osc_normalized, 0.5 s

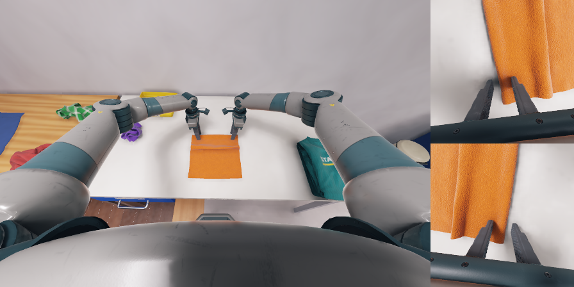R 667 -111 818, -10 11 -99, 99 0 -10, 40. L 666 106 817, -11 -10 -99, -99 2 10, 40. Base. Head 0 57. Camera 127 0 1566, 54 0 -84, 0 -100 0

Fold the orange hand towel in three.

[-0.010, 0.000, -0.012, 0.000, 0.000, 0.000, 0.45, -0.011, -0.002, -0.006, 0.000, 0.000, 0.000, 0.45, 0.000, 0.000, 0.000, 0.000, 0.000]
